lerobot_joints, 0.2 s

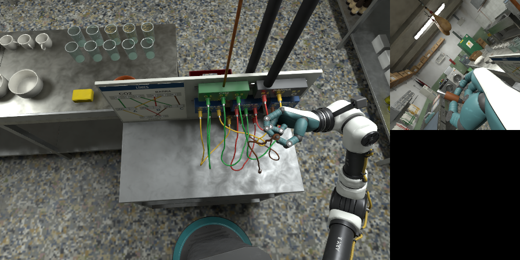R joints 48 47 106 135 -74 56, 401 -168 1446, -56 83 2, 83 56 8, 3, tips 18 33 106, 18 58 108, 7 45 63, -10 44 56, -23 43 51. Torso joints 444. Base. Camera 264 57 2003, 35 -8 -93, -24 -97 -1
{"j1.pos": 47.8, "j2.pos": 46.5, "j3.pos": 106.4, "j4.pos": 134.7, "j5.pos": -73.9, "j6.pos": 56.3, "grip.pos": 3, "thumb_x.pos": 18.4, "thumb_y.pos": 33.3, "thumb_z.pos": 106.3, "index_x.pos": 18.4, "index_y.pos": 57.9, "index_z.pos": 107.7, "middle_x.pos": 6.6, "middle_y.pos": 45.2, "middle_z.pos": 62.5, "ring_x.pos": -10.1, "ring_y.pos": 43.7, "ring_z.pos": 55.7, "little_x.pos": -22.5, "little_y.pos": 42.5, "little_z.pos": 50.8, "t1.pos": 444.3, "forward.pos": 0.0, "left.pos": 0.0, "turn_left.pos": 0.0}

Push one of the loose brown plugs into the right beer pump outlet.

{"j1.pos": 47.8, "j2.pos": 46.4, "j3.pos": 106.4, "j4.pos": 134.6, "j5.pos": -74.0, "j6.pos": 56.4, "grip.pos": 0, "thumb_x.pos": 19.7, "thumb_y.pos": 43.4, "thumb_z.pos": 101.7, "index_x.pos": 20.7, "index_y.pos": 46.7, "index_z.pos": 101.4, "middle_x.pos": 6.6, "middle_y.pos": 45.6, "middle_z.pos": 62.0, "ring_x.pos": -10.2, "ring_y.pos": 43.7, "ring_z.pos": 55.7, "little_x.pos": -22.2, "little_y.pos": 42.5, "little_z.pos": 51.0, "t1.pos": 444.3, "forward.pos": -0.1, "left.pos": -0.1, "turn_left.pos": 0.0}
